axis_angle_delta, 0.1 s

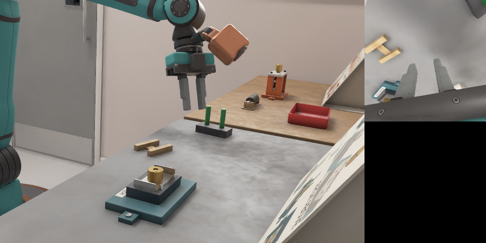R 744 94 102, 30 -16 -94, 48 88 0, 31. Camera 1193 -693 307, -50 82 -26, 84 54 8

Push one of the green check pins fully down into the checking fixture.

position: -1.3 3.6 0.4; rotation: -0.05 -0.22 0.98 12.8
